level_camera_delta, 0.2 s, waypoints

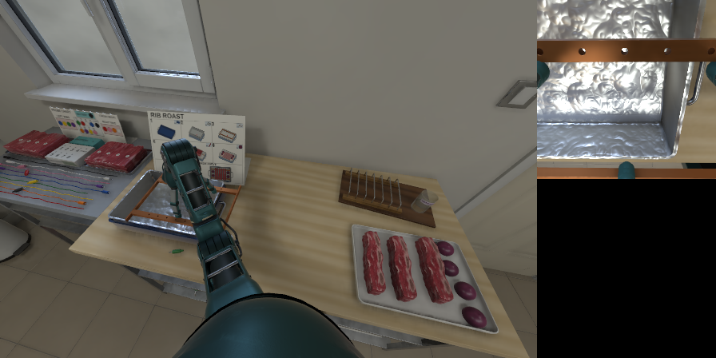R -276 538 417, -1 100 0, 75 1 -67, 144, tips 0 -81 153, 72 42 153, -67 39 155. Base. Head 0 47. Camera 668, 0 73 68, 100 0 0

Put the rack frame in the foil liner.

R483498501500500501503t500493497i521512487m460523471 B500500500 E498503
